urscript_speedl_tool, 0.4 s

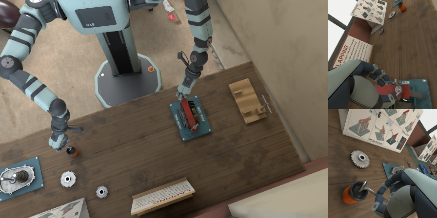R -479 1240 230, 3 100 -1, -58 0 -82, 0, tips 15 32 90, 17 44 92, 5 37 53, -8 36 47. L 59 1155 449, 1 100 0, 50 -1 87, 25, tips 12 -20 104, 20 -59 105, 5 -58 105, -9 -34 55. Base. Camera 1335, -2 95 31, 100 2 0

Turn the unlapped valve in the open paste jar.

speedl(in_tool([0.000, 0.003, 0.009, 0.00, 0.01, 0.04]), a=5) # right
rq_move(255) # right
set_thumb([0.000, 0.000, 0.000]) # right
set_index([0.000, 0.000, 0.000]) # right
set_middle([0.000, 0.000, 0.000]) # right
set_ring([0.000, 0.000, 0.000]) # right
speedl(in_tool([-0.001, 0.000, 0.000, 0.00, 0.00, 0.00]), a=5) # left
rq_move(175) # left
set_thumb([0.000, 0.000, 0.000]) # left
set_index([0.000, 0.000, 0.000]) # left
set_middle([0.000, 0.000, 0.000]) # left
set_ring([0.000, 0.000, 0.000]) # left
set_base([0.000, 0.000, 0.000])
